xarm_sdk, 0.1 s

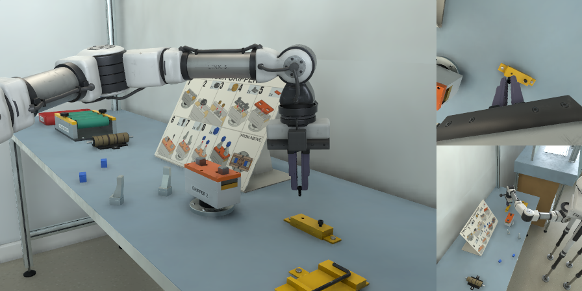R 816 -71 886, 9 -1 -100, 65 -75 7, 8. Base. Camera 263 -594 1141, 55 80 -24, 82 -57 0
arm.set_servo_cartesian([816.2, -70.7, 886.1, 176.1, -3.7, 41.2])
arm.set_gripper_position(65)
base.move(0.0, 0.0, 0.0)

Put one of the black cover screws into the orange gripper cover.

arm.set_servo_cartesian([810.0, -45.5, 913.8, 168.0, -7.2, 55.5])
arm.set_gripper_position(0)
base.move(0.2, 0.2, 0.0)
